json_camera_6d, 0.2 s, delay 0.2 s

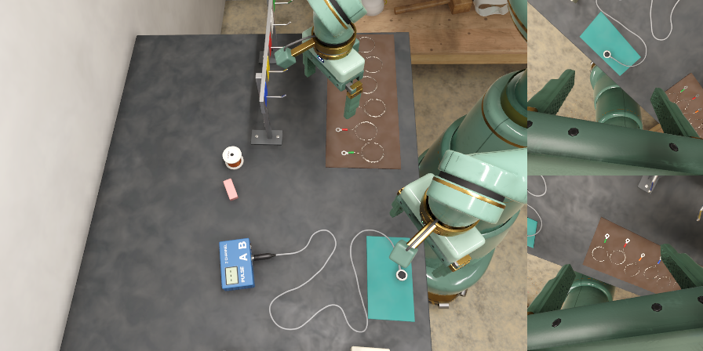R 123 -159 819, 9 43 90, -55 -73 40, 110. L 236 98 671, 5 41 91, -48 -79 38, 98. Camera 931, -10 -41 -91
{"right": {"position": [0.123, -0.159, 0.819], "rotation": [-0.828, 0.534, -0.171, -0.554, -0.730, 0.401], "gripper": 0.110}, "left": {"position": [0.236, 0.098, 0.671], "rotation": [-0.878, 0.451, -0.161, -0.477, -0.791, 0.384], "gripper": 0.098}}

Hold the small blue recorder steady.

{"right": {"position": [0.113, -0.106, 0.778], "rotation": [-0.656, 0.654, -0.376, -0.754, -0.546, 0.365], "gripper": 0.105}, "left": {"position": [0.202, 0.094, 0.675], "rotation": [-0.913, 0.304, -0.272, -0.389, -0.851, 0.353], "gripper": 0.082}}
